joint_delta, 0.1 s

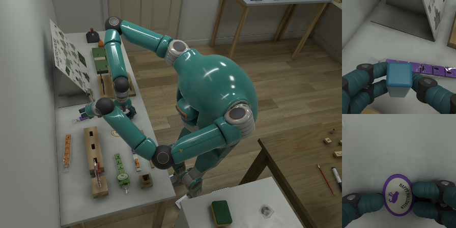R joints 112 77 -105 132 -97 64 90, 373 -215 -1, -1 0 -100, -98 19 0, 28, tips 0 -24 129, 12 21 130, -12 22 130. L joints 92 13 -45 76 -112 67 -103, 528 -234 118, 11 -69 -71, -99 -15 0, 17, tips 0 17 145, 12 -17 146, -12 -17 146. Torso joints 407. Base. Camera 714 620 1040, -42 -53 -74, -85 51 11

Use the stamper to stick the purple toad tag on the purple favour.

R498499499498500499499494t500501500i500497500m500496500 L458573520623476534576485t500473486i500523490m500524488 B500500500
